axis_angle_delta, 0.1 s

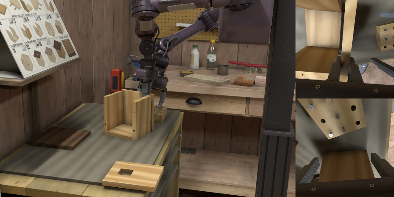R 443 -121 105, 13 48 -87, -97 26 0, 110. L 426 -24 165, 0 0 -100, -26 -97 0, 15. Base. Camera 19 1569 595, 24 -94 -26, -97 -25 2

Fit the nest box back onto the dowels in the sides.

right position: 0.0 0.0 0.0; rotation: -1.00 -0.06 0.03 0.1
left position: 0.0 0.3 -0.2; rotation: -0.26 -0.96 0.04 0.2; gripper: 0.0
base: 0.0 0.0 0.0
